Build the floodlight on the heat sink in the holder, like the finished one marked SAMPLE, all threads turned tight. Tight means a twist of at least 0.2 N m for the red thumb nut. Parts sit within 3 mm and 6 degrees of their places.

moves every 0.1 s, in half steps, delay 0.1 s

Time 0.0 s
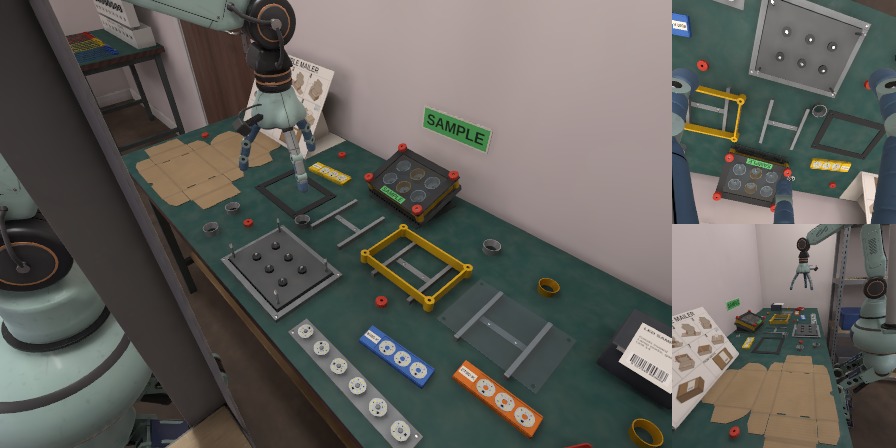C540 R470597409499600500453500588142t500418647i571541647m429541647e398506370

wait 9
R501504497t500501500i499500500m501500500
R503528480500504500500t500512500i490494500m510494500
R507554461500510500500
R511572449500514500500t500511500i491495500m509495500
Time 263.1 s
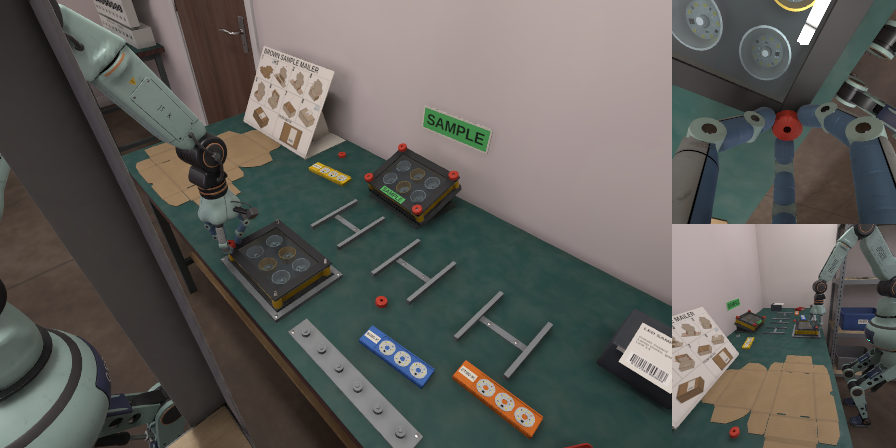C540 R428656418500600500415500447021t500483647i518510647m485509646e398522378

R500500500501610502500t500510495i485494493m513492493
R500500500500612500500t500511494i484493492m514491492
R500500500500610500500t500512494i483493492
R498500501501610502500
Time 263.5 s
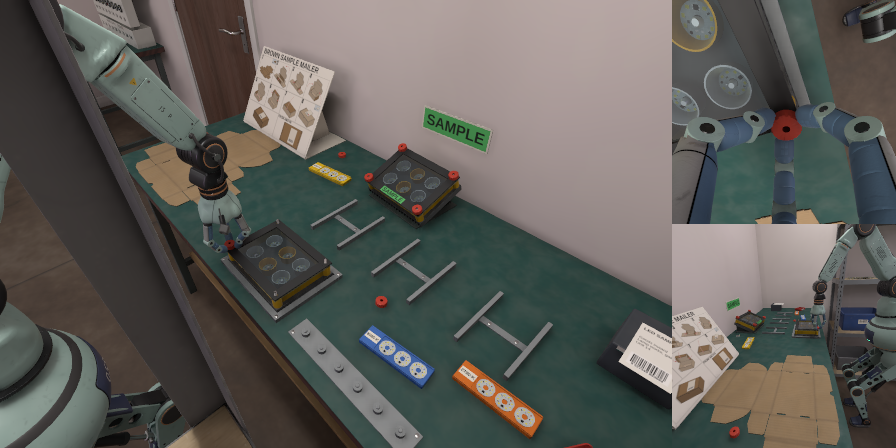C540 R428656418500600500403500526020t500483646i518509646m486509646e398522378

R498500501501610502500
R499500503500610500500
R499500503500610500500
R499500503501610502500
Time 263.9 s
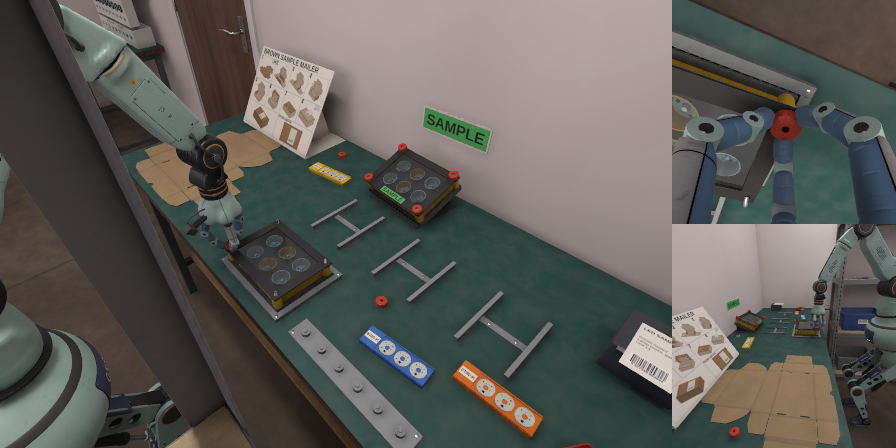C540 R428656418500600500454500589020t500483646i517509646m485508646e398522378

R499500503501610502500
R500500504500610500500
R500500504500608500500
R500500504503610501500i485495493
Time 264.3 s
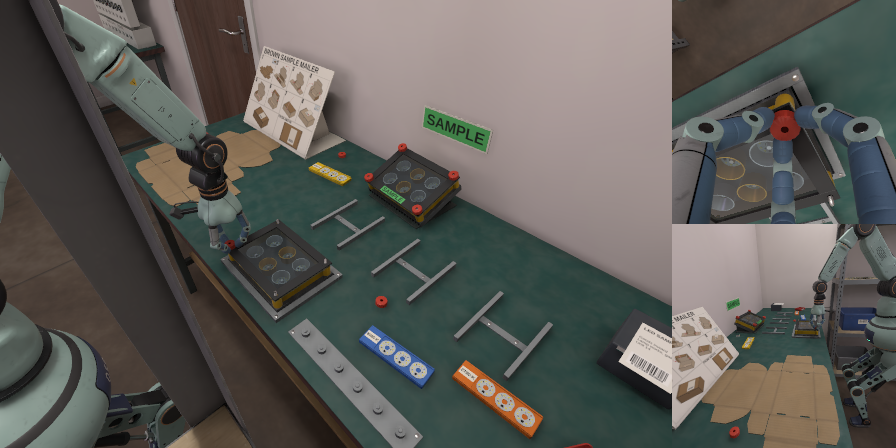C540 R428657417500600499535501594019t500482646i517509646m485507646e398523379

R500500504503612501500
R500500504500610500500
R502500506500610500500
R502500506502610499500i487493493m517493491
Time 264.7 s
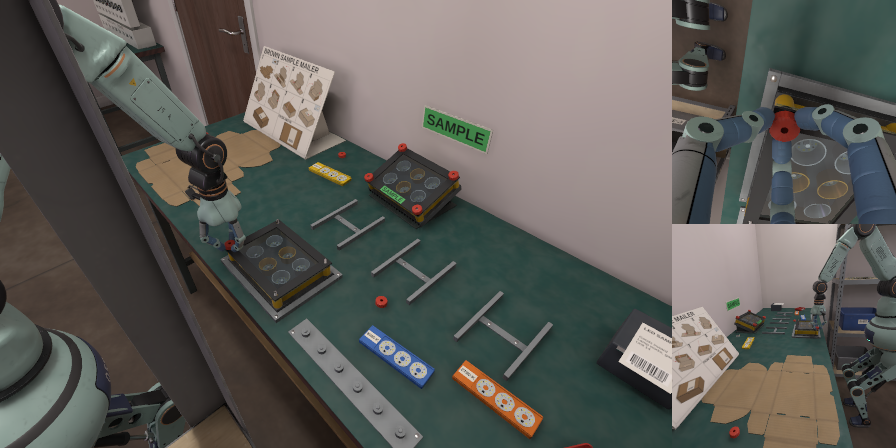C540 R428657417499600499593501536020t500483646i516510646m484507646e398523379

R501500504502610499500
R501500504502610499500
R501500504500610500500
R503500503500610500500
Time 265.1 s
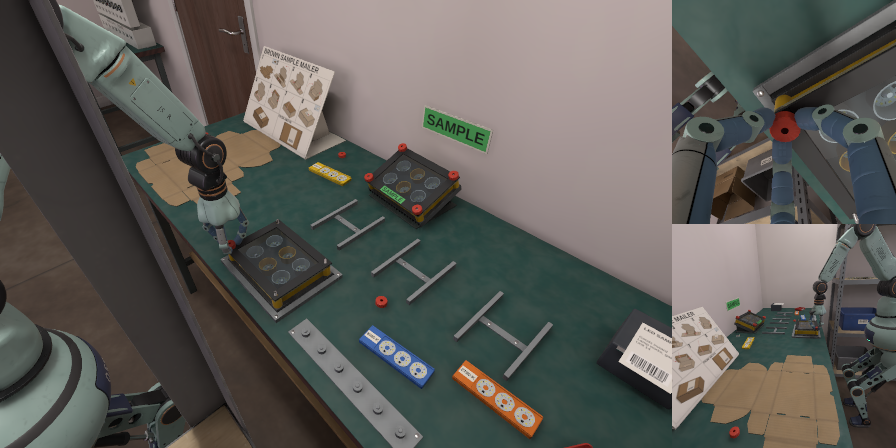C540 R428657417500600500589500455020t500483646i516510646m484507646e398522379

R503500503502610499500
R503500503502610499500
R503500503500612500500t500510496i490494495m513494494
R503500503500610500500t500503499i496498499m504498499
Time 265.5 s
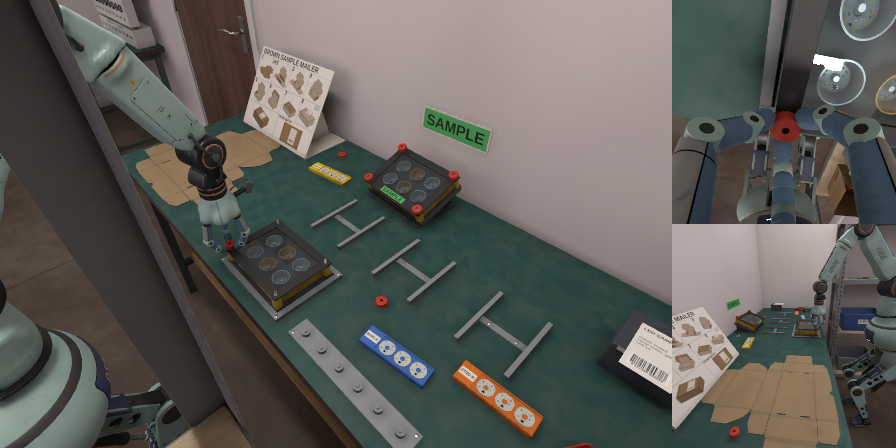C540 R427657418500600500527500404020t500483646i516510646m484508646e398523379

R503500501502596499500t500499500i501500500m499500500
R502500499502518499500t500496500i502501500m497501500
R502500499500434500500t500495500i503502500m496501500
R501500502500396500500
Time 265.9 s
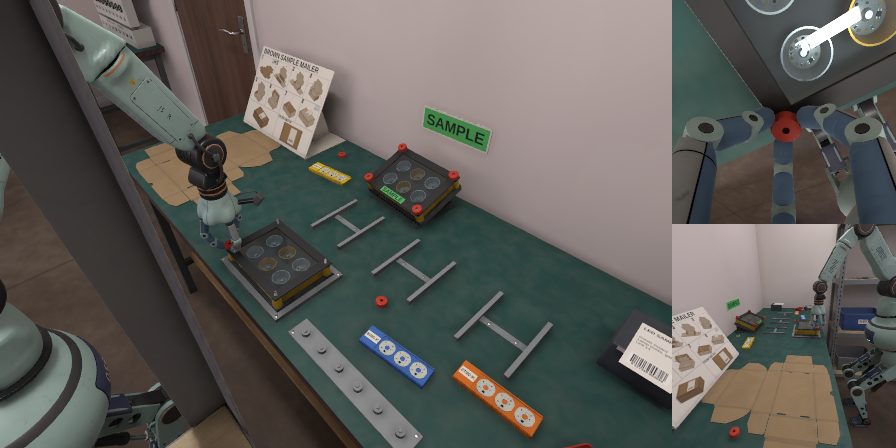C540 R428657418500600500473500404023t500482646i518511647m482509647e398522378

R501500502499390498500
R500500500499388498500t500499500i500500499m499501499
R499500498500390500500t500499500
R500500500500392500500
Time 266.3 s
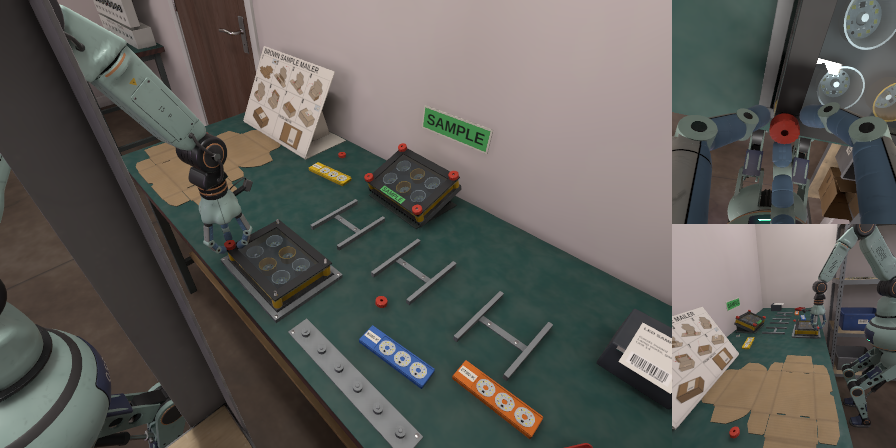C540 R428657418500600500552500415030t500478646i520513647m479510647e398523379

R500500500500390500500t500499500i501500500m500501500
R500500500500390500500t500498501i502500501
R500500500499390498500m500501501
R500500500499390498500t500499500
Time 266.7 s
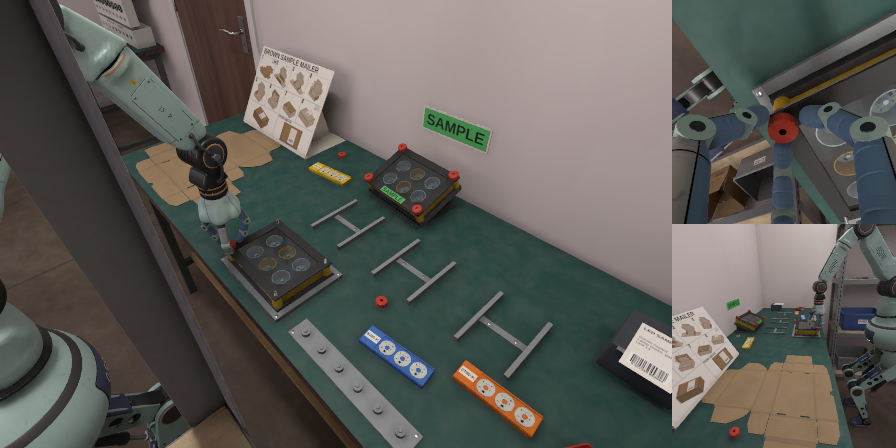C540 R428657418499600500598501481031t500477646i520512646m479511646e398523378

R500500500500388500500m500501500
R500500500500390500500
R500500500500390500500
R500500500499390498500
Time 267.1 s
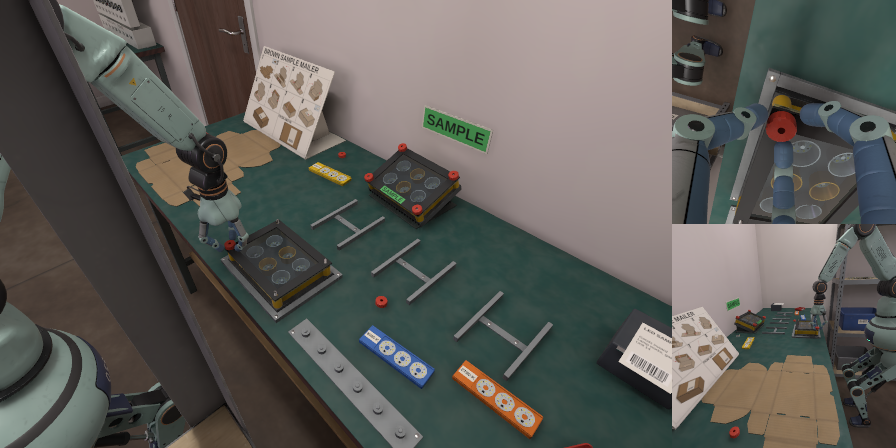C540 R428657418500600500580500560032t500476646i521512647m479512646e398523378

R500500500499390498500
R500500500500390500500
R500500500500390500500
R500500500499392498500
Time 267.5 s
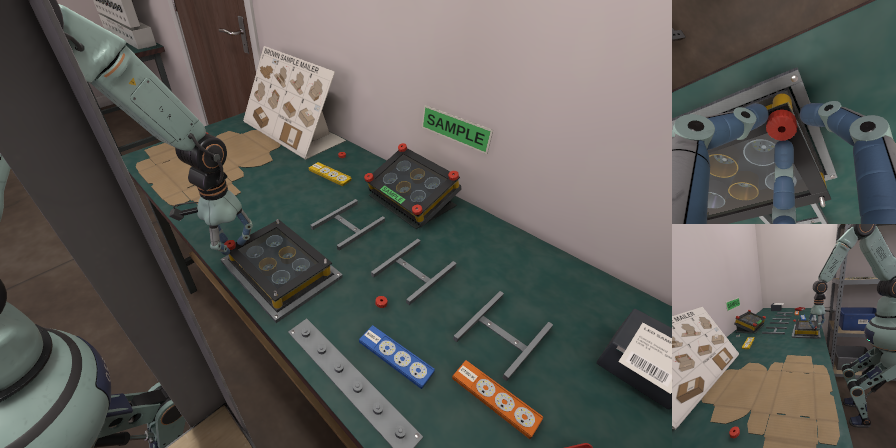C540 R428656418500600501509500600032t500476646i521512647m479512646e398522378

R500500500499390498500
R500500500499390498500
R500500500499388498500
R500500500500390500500
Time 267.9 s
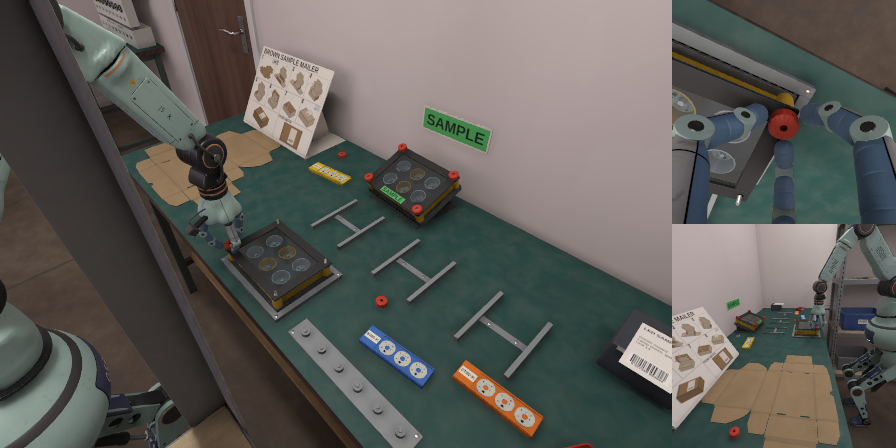C540 R428657418500600500432500573032t500476646i521512647m479512646e398522378

R500500500500390500500
R500500500499390498500
R500500500499390498500t500504500i496497500m504498500
R500500500499390498500
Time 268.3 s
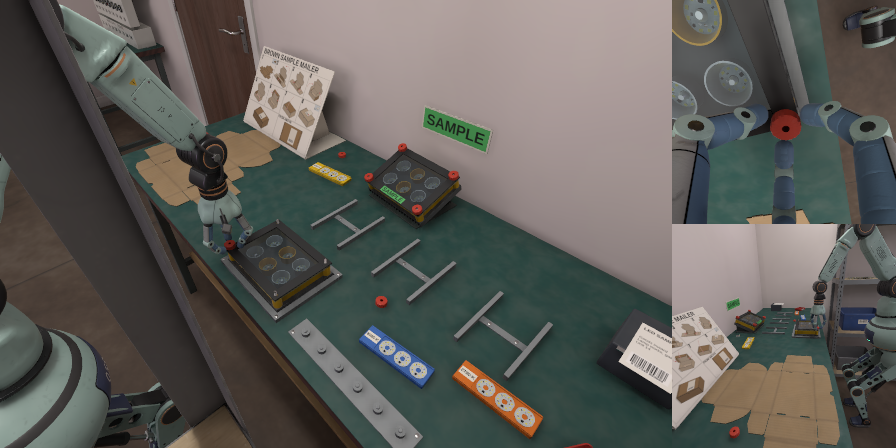C540 R428657418500600500400500499032t500476646i521512647m479512646e398522378

R500500500500398500500t500504500i496497500m504498500
R500500500500438500500t500504500i500500499m504498500
R500500500500478500500t500504500i500500499m504498500
Rt500504500m504497500
